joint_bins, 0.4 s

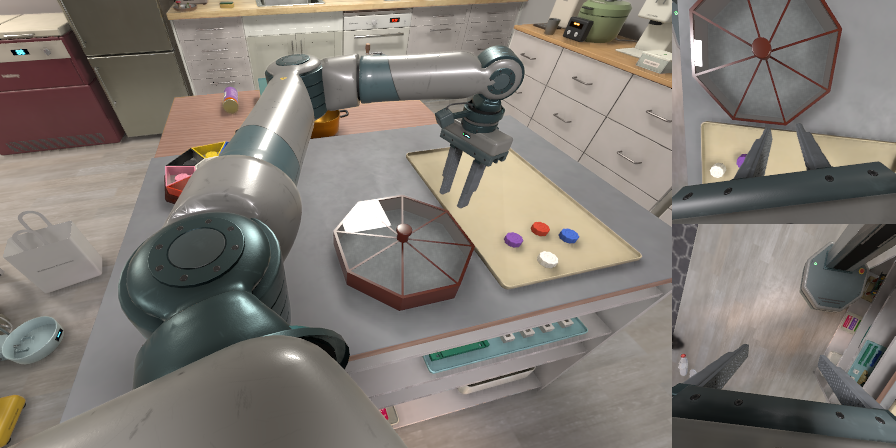R joints -13 124 28 118 -55 85 -141, 438 -394 294, 0 0 -100, 0 100 0, 128. L joints 89 63 -83 100 91 -96 38, 583 431 96, -1 0 -100, -1 100 0, 45. Torso joints 645. Base. Head 62 44. Camera 93 73 536, 33 63 -70, 88 -47 0

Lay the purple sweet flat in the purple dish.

128 128 128 128 128 128 128 255 128 82 124 94 122 133 142 89 128 128 128 128 128 128
